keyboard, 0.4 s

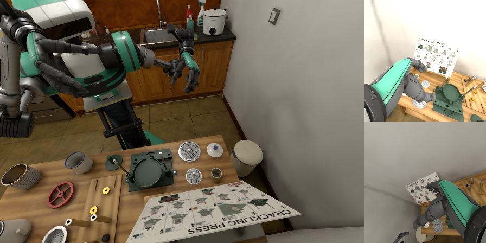R -243 171 317, 93 36 5, -5 27 -96, 96, tips 15 -12 123, 21 106 124, 4 106 125, -13 107 122, -28 104 102. L -27 357 479, -47 71 -52, -69 7 72, 72, tips 15 -2 125, 24 -87 125, 6 -91 125, -10 -40 66, -21 -39 60. Base. Camera 1566, -4 78 63, 100 5 0

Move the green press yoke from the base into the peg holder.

L> a28 f90 s27 i3 e8 l5 x25 thumb 0 -17 -1 index -1 8 -1 middle 0 8 -1 ring 0 0 -2 little 0 1 -1
